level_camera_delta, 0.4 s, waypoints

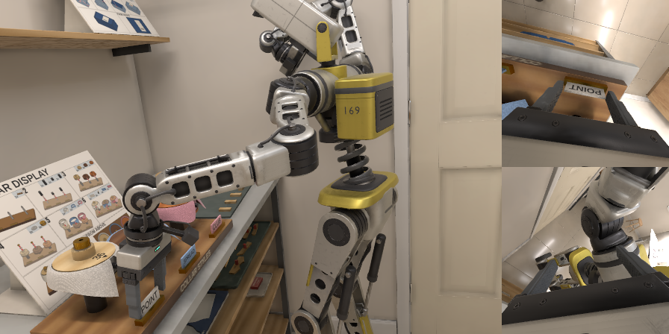R 218 74 1393, 72 64 -26, 42 -70 -57, 110. L -241 406 654, -14 99 4, -28 0 -96, 80. Base. Camera 467, -3 26 97, 99 11 0

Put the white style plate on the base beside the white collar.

R500500500 L500498500500500500502 B500500500
